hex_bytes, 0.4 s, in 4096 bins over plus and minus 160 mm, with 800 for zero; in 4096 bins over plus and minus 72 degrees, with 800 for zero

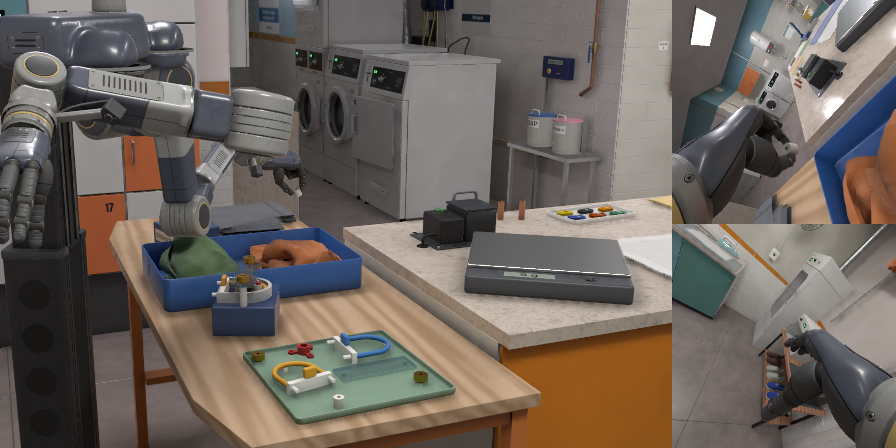R -362 274 970, 0 94 -34, 13 -34 -93, 96, tips 15 -12 123, 21 106 124, 4 106 125, -13 107 122, -28 104 102. L -102 490 2210, 27 85 46, -88 41 -24, 6, tips 15 -31 124, 16 -60 126, 7 -45 63, -10 -43 56, -22 -42 51. Base. Camera 699, 0 26 97, 100 -1 0

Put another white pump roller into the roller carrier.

800800800800800800000800800800800800800800800800800800800800800800374BAD87F66F7D26DFFFF800800800800800800800800800800800800800800800800800800
